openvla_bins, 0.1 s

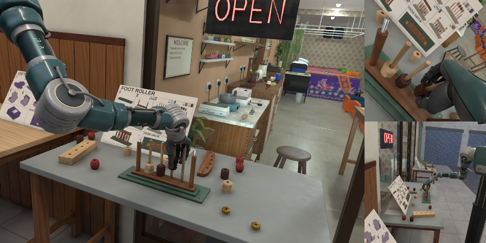R -34 144 972, -6 95 31, 15 -30 94, 29, tips 15 24 125, 21 68 126, 4 68 125, -12 61 121, -27 63 109. Base. Camera 504, 9 -96 -28

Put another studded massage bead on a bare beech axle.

128 128 128 128 128 128 38 128 127 128 128 128 128 128 128 128 128 128 128 128 128 128 128 128 128
